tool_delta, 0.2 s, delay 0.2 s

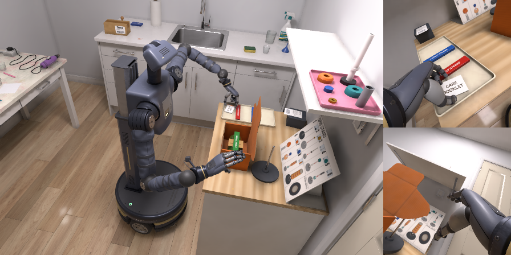R 238 845 787, 90 34 26, 33 -94 9, 96, tips 15 -12 123, 21 106 124, 4 106 125, -13 107 122, -28 104 102. L 334 1039 1511, -11 95 -29, -93 0 36, 37, tips 15 -11 124, 15 -83 125, 7 -44 74, -9 -40 66, -22 -39 59. Base. Camera 1079, 4 64 77, 100 -6 0

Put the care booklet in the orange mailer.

R500500500 L494500520502499501499t500500500i500500500m500501500r500500500l500500500 B500500500
